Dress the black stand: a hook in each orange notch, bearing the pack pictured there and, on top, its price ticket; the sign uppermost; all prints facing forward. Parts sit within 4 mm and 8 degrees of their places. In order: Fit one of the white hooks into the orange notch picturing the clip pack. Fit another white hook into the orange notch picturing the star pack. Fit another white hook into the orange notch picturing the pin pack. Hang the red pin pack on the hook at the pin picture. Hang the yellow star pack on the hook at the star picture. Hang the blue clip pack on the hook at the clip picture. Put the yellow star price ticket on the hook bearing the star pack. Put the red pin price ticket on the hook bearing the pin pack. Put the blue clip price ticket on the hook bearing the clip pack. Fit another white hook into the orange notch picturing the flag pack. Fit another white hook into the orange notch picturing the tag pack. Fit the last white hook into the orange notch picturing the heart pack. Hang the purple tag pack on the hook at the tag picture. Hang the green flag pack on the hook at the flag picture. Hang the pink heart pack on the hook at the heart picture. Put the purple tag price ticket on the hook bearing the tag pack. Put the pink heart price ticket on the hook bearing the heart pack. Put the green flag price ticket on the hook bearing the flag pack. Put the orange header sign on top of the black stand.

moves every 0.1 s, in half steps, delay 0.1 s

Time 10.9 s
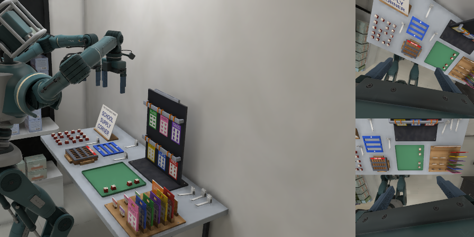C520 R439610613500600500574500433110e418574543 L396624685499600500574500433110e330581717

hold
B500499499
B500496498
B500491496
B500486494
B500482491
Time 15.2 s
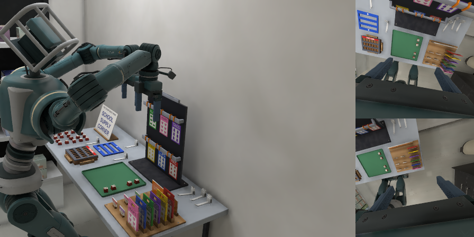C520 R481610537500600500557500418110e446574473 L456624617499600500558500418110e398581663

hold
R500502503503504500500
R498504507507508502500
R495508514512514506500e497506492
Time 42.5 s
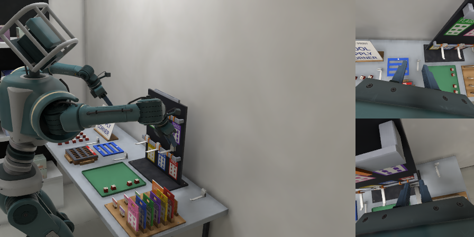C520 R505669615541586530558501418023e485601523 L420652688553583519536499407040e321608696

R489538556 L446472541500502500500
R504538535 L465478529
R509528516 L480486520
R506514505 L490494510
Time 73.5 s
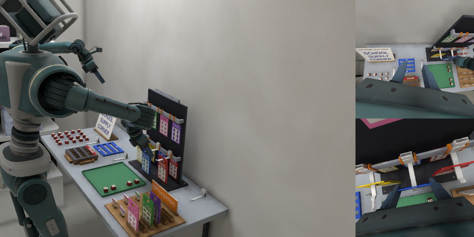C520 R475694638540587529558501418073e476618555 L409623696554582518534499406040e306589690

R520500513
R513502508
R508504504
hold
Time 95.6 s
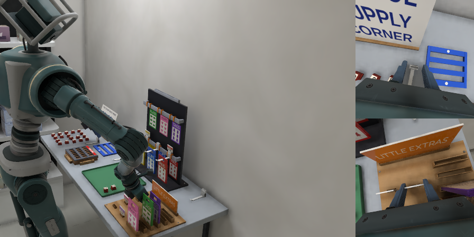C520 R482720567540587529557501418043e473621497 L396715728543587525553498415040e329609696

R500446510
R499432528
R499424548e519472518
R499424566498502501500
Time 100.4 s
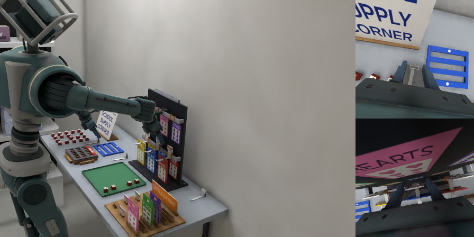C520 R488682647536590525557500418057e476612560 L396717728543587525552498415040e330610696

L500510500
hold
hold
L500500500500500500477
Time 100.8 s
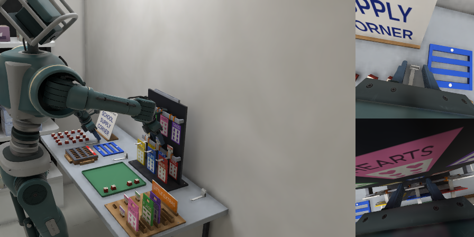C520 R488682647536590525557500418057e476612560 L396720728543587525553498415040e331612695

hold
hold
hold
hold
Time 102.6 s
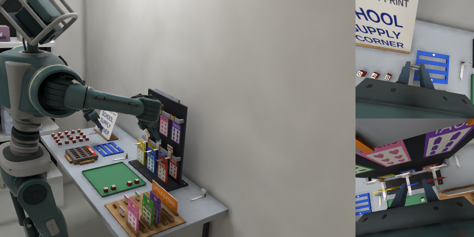C520 R485672635537589526557500418040e482608548 L401701723543587525553498415024e323603696

R567504417504500495500 L553416450
R579514425504498495500 L554418449500498500500e512476506
R586524435505498494500 L555418446
R589532442505498494500e497502440 L555418443500498500500
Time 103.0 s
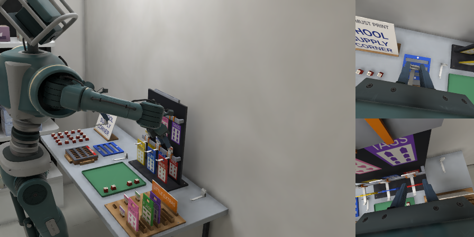C520 R500673615540586530558501419040e485606527 L413680711543587526554498416024e323598696

R592540453505498494500e495504461 L553418445
R594544462504500492500 L556420445499498498500
R593552467504500492500 L556420445
R591560474505498494500 L557420442
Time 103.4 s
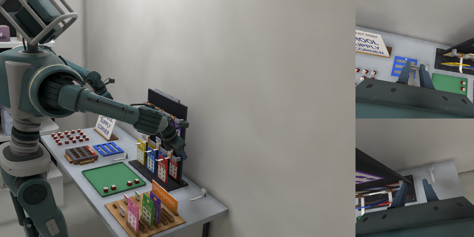C520 R517680606544584533559501419040e484607518 L422665701543587526555498416024e329593698

R587566479505498494500 L557420442500498500500
R582570486505500494500 L557420442
R574578492504500495500 L558420444
R563584497e487542565 L558420444
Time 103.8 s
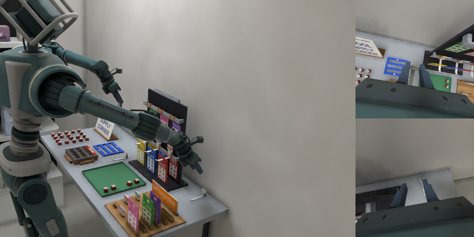C520 R538696601547580536560501420040e483614521 L435646687542587527555499417024e341588699

R543582500502500499500e483544568 L561424444499498498500
R524574502502500499500e477546560 L563428445
R508556501e480538543 L571432444
R501534502e485524526 L577440447500500500500
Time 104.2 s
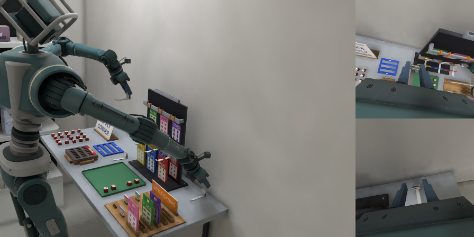C520 R545713601548580537560502420040e479623534 L448630675542587527556498417024e357581697

R500516503e491512514 L587460452
L591482461
L582510479500500500500
L565530493
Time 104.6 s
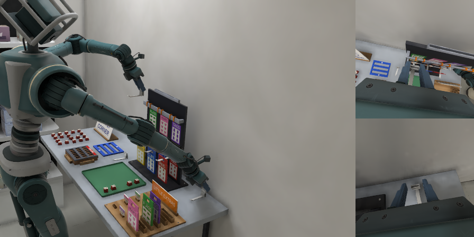C520 R545716601548579537560502420040e477626538 L464623667541587527556499417024e376576689

L541536504
L519528508
L505516506
hold
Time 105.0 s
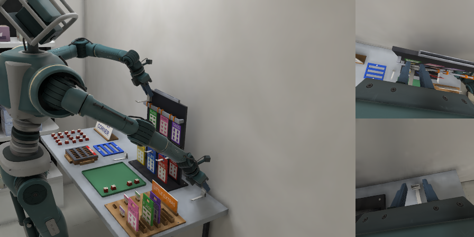C520 R545716601548580537560502420040e477627538 L474629666541587527556499417024e384579685

hold
L500500500
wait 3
L503506500500502500500
L503510500
L500512500
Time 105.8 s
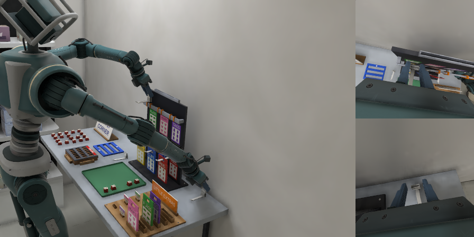C520 R545716601548579537560502420040e477626538 L474630667542587527556499417024e384580685

L500512500
L500512500
L500512500
L500512500
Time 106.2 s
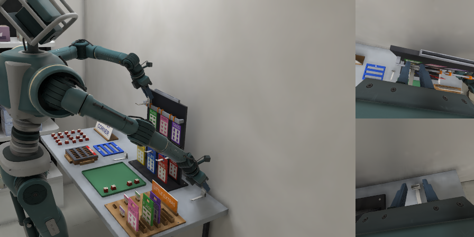C520 R545716601548580537560502420040e477626538 L474633667542587527556499417024e384581685

L500512500
L500512500
L500512500
L500512500
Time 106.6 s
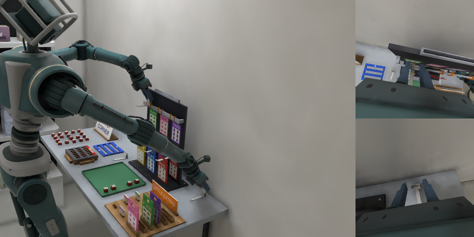C520 R545716601548580537560502420040e477626538 L474635667542587527556499417024e385582686

L500510500
L500506500
hold
hold
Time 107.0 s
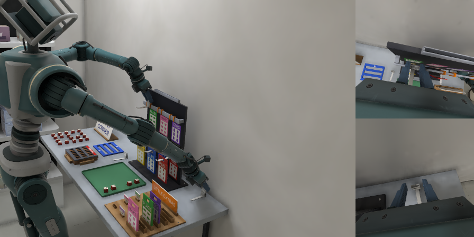C520 R545716601548580537560502420040e477626538 L474637667542587527556499417024e385583686

L500500500500500500516
hold
hold
hold
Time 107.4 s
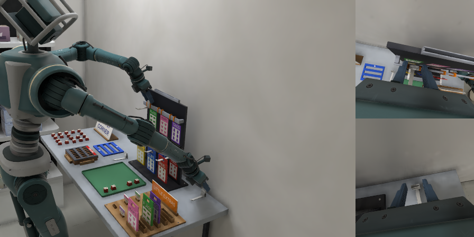C520 R545716601548580537560502420040e477626538 L474637667542587527556499417040e385583686

hold
hold
R500510500500498500500
R501520502
R500522503
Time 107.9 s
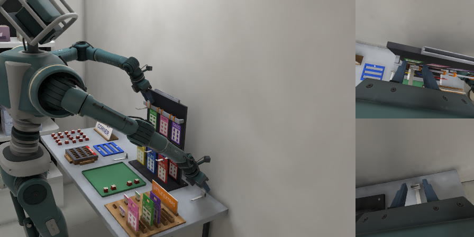C520 R545718601547580538560502420040e477627538 L474637667542587527556499417040e385583686

R500516503
R499510498
hold
R502500499
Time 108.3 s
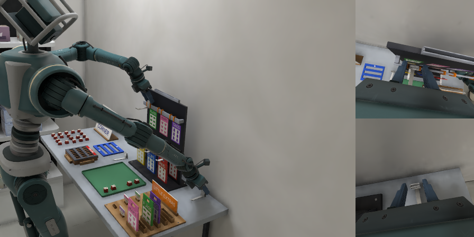C520 R545721601547580538561502420040e474630541 L474637667542587527556499417040e385583686

R502500499500500500477
hold
R500500500
hold
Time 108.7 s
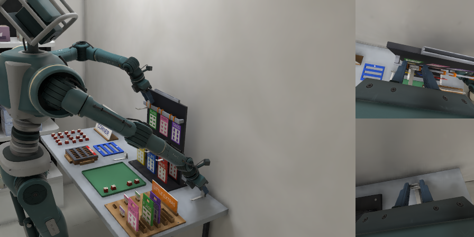C520 R545721601547580538561502420023e474631541 L474637667542587527556499417040e385583686

hold
hold
R500500500500500500493
R500500500500500500504
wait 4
R501490502 L495492496
R498476501 L487480492
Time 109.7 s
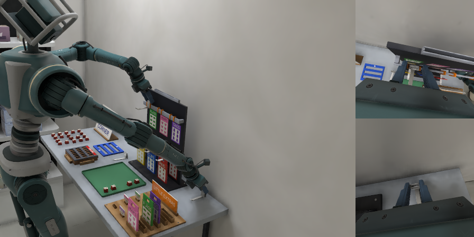C520 R545721601547580538561502420023e474631541 L474637667542587527556499417040e385583686

R494452502 L473464490
R486432501e536438448 L454454492500502500500
R476412501 L431454505500506497500
R464400499 L411462522500508497500
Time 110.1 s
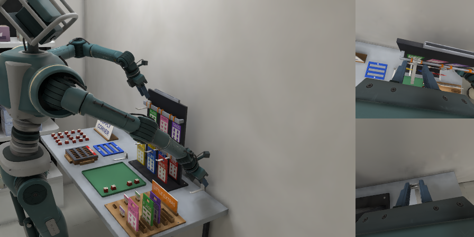C520 R545711602548579538561501421023e480622534 L469630665542587527555499417040e380579688

R458394501 L403474534502510496500
R456396501 L402482539503512498500
R453400501e507446450 L403492544503514498500
R451400502e503450455 L403496548502516496500
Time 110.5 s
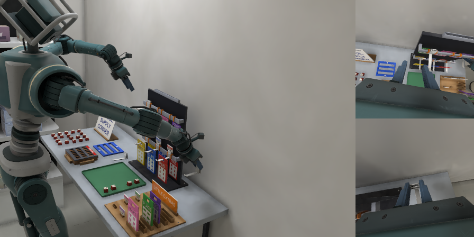C520 R536687601548579538561501420023e483610519 L447624672547585524548498412040e359578696

R450400500501502502500e502452463 L404500552502514496500
R450400500 L404502555503514498500
R448400501 L407504556503512498500
R448402504 L411504558502510499500
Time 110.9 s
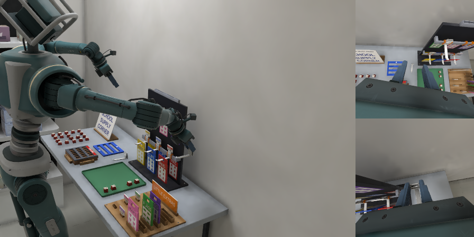C520 R525665601549579538560501420023e484600510 L427624683552583520538499407040e331583698

R448402507 L421502555500506500500
R448402511498502501500 L436498548500504500500
R449402516e502458509 L457496535
R448406524e503452518 L474496522
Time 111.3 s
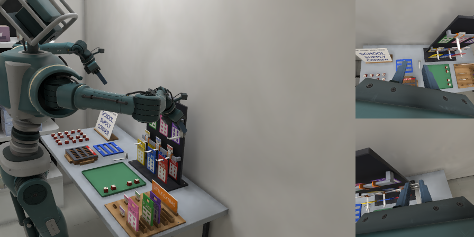C520 R515644603549579537559501419023e483592507 L412624694554582518534498406040e309589692

R449410539 L488498511
R451420552500500500500
R461442567
R473470573
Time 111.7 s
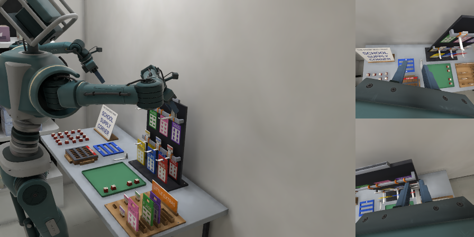C520 R504626611549579537559501419023e484583514 L409623696554582518534498406040e306590690

R492500569
R505524556
R511532534
R510526517
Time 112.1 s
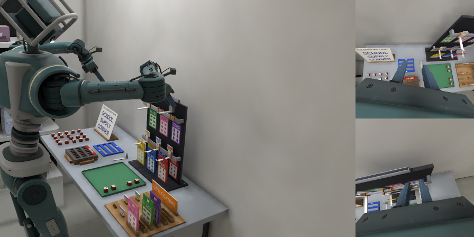C520 R503627625549579537559501419023e486582528 L409623696554582518534499406040e306590690

R506514505
hold
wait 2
R502502499
R502504499499500498500
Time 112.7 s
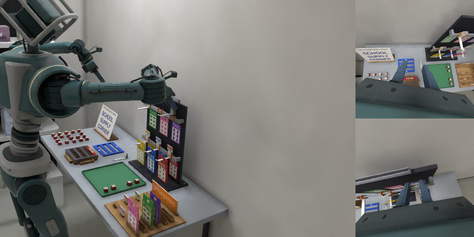C520 R504630626549579537559501419023e486584530 L409623696554582518534498406040e306590690

R500508500
R498510501
R500512500
R500510500
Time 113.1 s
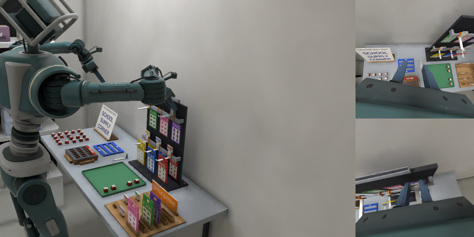C520 R504631626550579537559500419023e486585530 L409623696554582518534498406040e306590690

R500510500
R500510500
R500510500
R500512500
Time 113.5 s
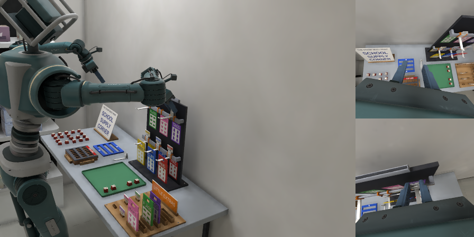C520 R504633626550578537559501419023e486586530 L409623696554582518534498406040e306590690

R500512500
R500510500
R500508500
R500510500
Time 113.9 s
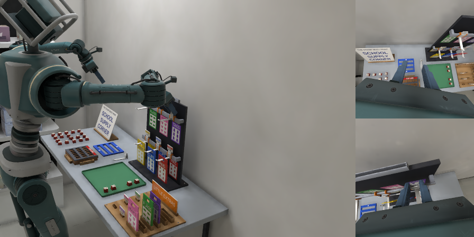C520 R504636626550579537559501419023e486587530 L409623696554582518534498406040e306590690

R500508500
hold
hold
R500502500500500500516
hold
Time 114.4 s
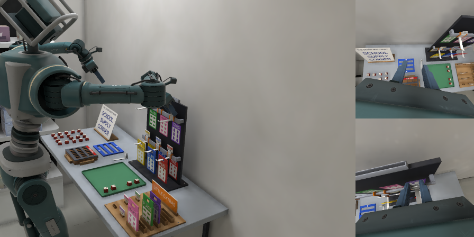C520 R504637626550578537559500419023e486588530 L409623696554582518534498406040e306590690

hold
L500500500
hold
R500500500
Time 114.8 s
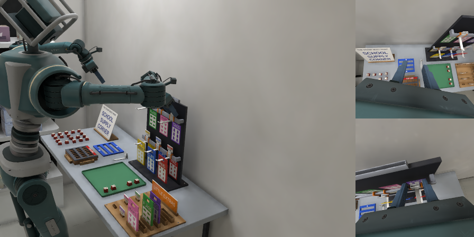C520 R504637626550578537559500419039e486588531 L409623696554582518534498406040e306590690

R500500500
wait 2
R495492496 L504510499
R488482491 L510522497
R480468477 L521540492
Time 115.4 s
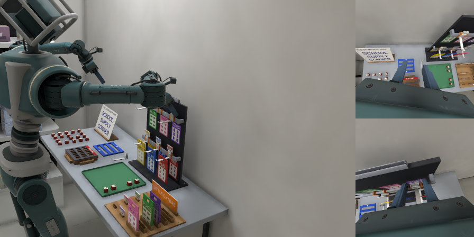C520 R503636625550578537559501419039e486588530 L410625696554582518534498406040e306590690

R471462459500500503540 L530558487501498502500
R467470433500500503540e497484440 L538576484500496503500e543496517
R467488410498500504540e491488419 L542588483
R474512399498502504534 L545592483498496501500
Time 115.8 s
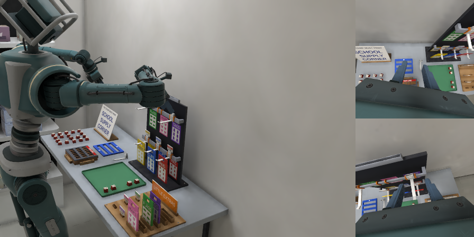C520 R497630614549579537559501419058e486585522 L417638693553583519536498407040e312590693

R480534400498500504500 L546598481500494503500
R488550404496500505500 L547596482500492503500
R492560406496500505500 L546596481498492504500e579524515
R495566411496502505500 L544596482498494504500e578524511
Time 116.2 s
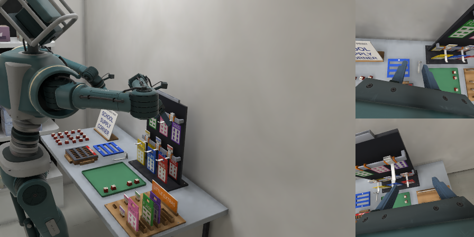C520 R494637594547581535559501419087e482588502 L426658689550584520540498408040e327593697

R498570414496500505500 L542596483498494504500
R502574416495500506500 L541598484498492501500
R502574416 L541596484498492501500
R500574417496502505500 L540598483500494503500
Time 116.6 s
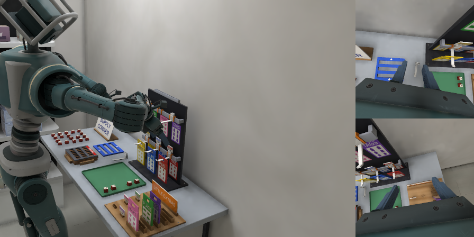C520 R493652575544584533558501419087e473592485 L435679685547586522545498411040e343601698

R500574420496500505500 L538598484500496503500
R501576422496500505500 L532600486498496501500
R499578423 L527598490498496501500
R497582427497502502500 L517588492
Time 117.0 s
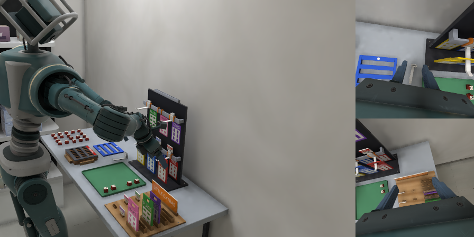C520 R493666561541586531558502419087e462594472 L442697683544587522548498412040e357613694

R499586433497502502500 L508574497
R500588447 L502552499
R499586463 L500532500
R498578481 L500514500
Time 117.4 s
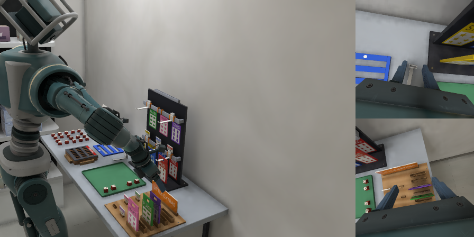C520 R493686546540587530558501418087e458595468 L444714681544587523548498413040e363622689

R500566493
R499548498
R500530500
R500514500
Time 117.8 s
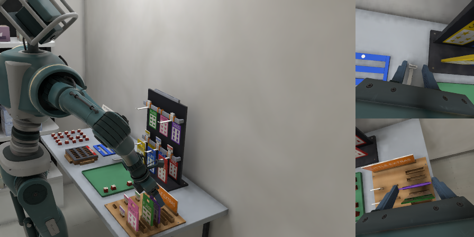C520 R493698544540587530558502418087e462599472 L444715681544587523548498413040e363623689

hold
hold
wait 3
R503498500
hold
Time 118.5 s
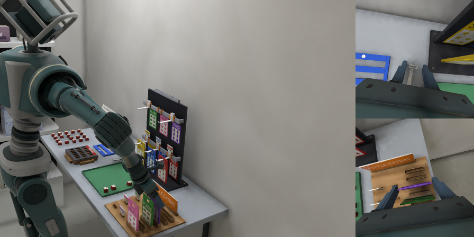C520 R493700544540587530557502418087e463600473 L444715681544587523548498413040e363623689

hold
hold
L498510501
L498518504
L497522502
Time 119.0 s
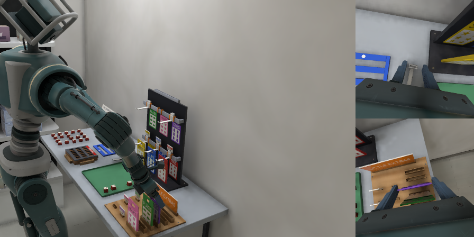C520 R493700544540587530557502418087e463600473 L444716682544587523548498413040e363624689

L500516500
L500508500
hold
hold
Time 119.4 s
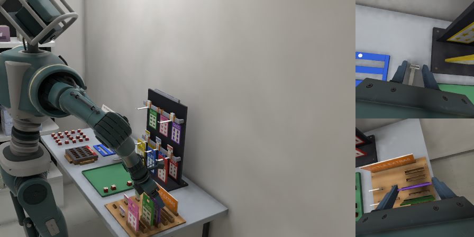C520 R493700544540587530557502418087e463600473 L444719682544587523548498413040e363625688

L500500500500500500477
hold
hold
hold
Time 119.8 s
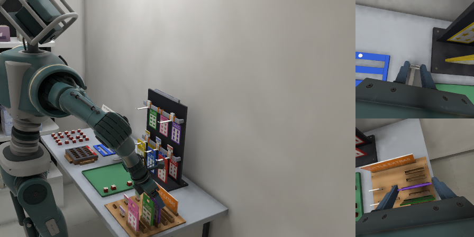C520 R493700544540587530557502418087e463600473 L444719682544587523548498413026e363625688

hold
hold
L500500500500500500493
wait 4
L500490500
L500474497
L502450493
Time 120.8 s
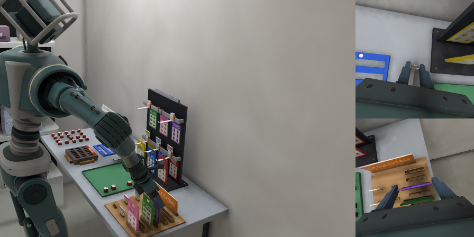C520 R493700544540587530557502418087e463600473 L444718682544587523548498413024e363625688

L508428487
L512410473500498500500e502454519
L516402458
L516402448500498500500
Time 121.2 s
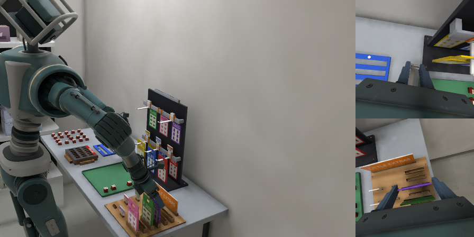C520 R493700544540587530557502418087e463600473 L445702678544587523549498413024e362618691

L517402442500498500500
L517404440500496500500
L519404438
L518406441500496500500
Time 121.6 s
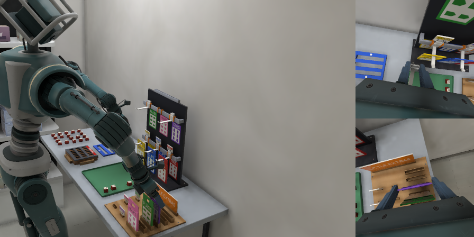C520 R493700544540587530557502418087e463600473 L448684667544587524550498414024e366610693

L518404441
L521402442500496500500
L523402445
L527402450500496500500
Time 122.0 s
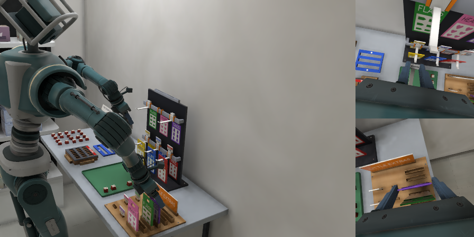C520 R493700544540587530557502418087e463600473 L452661653543587525553499415024e374602691

L532402453
L541402459498496501500
L549404465
L562412473499498498500
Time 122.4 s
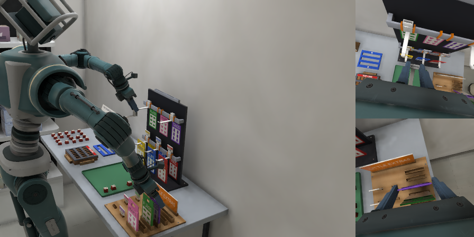C520 R493700544540587530557502418087e463600473 L460640644542587526555499416024e385593686

L574420485
L588440496500498500500
L596462508
L586496518
